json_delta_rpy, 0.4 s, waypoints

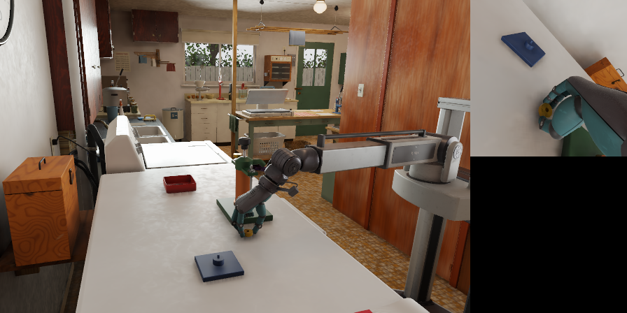R 843 274 955, 0 -8 -100, 99 14 -1, 25, tips 15 29 121, 24 70 122, 6 69 122, -8 31 76, -18 32 68. Base. Camera 1054 1158 1414, -18 -95 -25, -98 18 2

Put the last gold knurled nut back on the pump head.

{"arm": {"position": {"x": 1.1, "y": 0.2, "z": 9.3}, "rotation": {"roll": 0.5, "pitch": -0.1, "yaw": 0.0}, "grip": 0.09, "thumb": {"thumb_x": 1.0, "thumb_y": 8.0, "thumb_z": -2.0}, "index": {"index_x": -0.3, "index_y": -7.3, "index_z": -0.6}, "middle": {"middle_x": 0.0, "middle_y": -5.0, "middle_z": -1.0}, "ring": {"ring_x": 0.0, "ring_y": -1.2, "ring_z": -5.2}, "little": {"little_x": 1.9, "little_y": -1.4, "little_z": -6.6}}, "base": {"forward": -0.9, "left": -0.1, "turn_left": 0.0}}
